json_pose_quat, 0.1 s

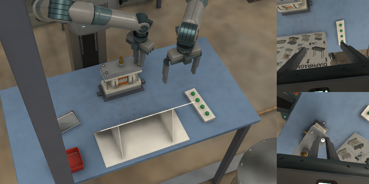R 483 102 1079, 0 0 -100, 88 47 0, 22. L 700 196 1191, 0 0 -100, 0 100 0, 128. Base. Camera 1532 -394 2420, -53 26 -81, 39 92 3
{"right": {"position": [0.483, 0.102, 1.079], "rotation": [0.001, -0.516, -0.857, 0.001], "gripper": 0.022}, "left": {"position": [0.700, 0.196, 1.191], "rotation": [0.001, 0.001, -1.000, 0.000], "gripper": 0.128}, "base": [0.000, 0.000, 0.000]}

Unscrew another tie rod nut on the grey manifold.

{"right": {"gripper": 0.006}}
